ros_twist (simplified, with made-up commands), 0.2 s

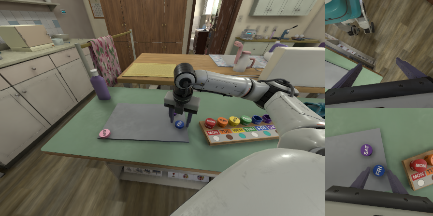R 405 -304 973, 11 -15 -98, -80 -60 0, 65. L 380 269 1182, 0 0 -100, 0 100 0, 128. Head -32 40. Camera 142 -45 1363, 65 -40 -64, -52 -85 0

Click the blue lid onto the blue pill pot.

right_twist: {linear: {x: -0.002, y: -0.003, z: -0.042}, angular: {x: 0.00, y: 0.00, z: 0.00}}
right_gripper: {position: 0.065}
left_twist: {linear: {x: 0.000, y: 0.000, z: 0.000}, angular: {x: 0.00, y: 0.00, z: 0.00}}
left_gripper: {position: 0.128}
head: {pan: 0.00, tilt: 0.00}
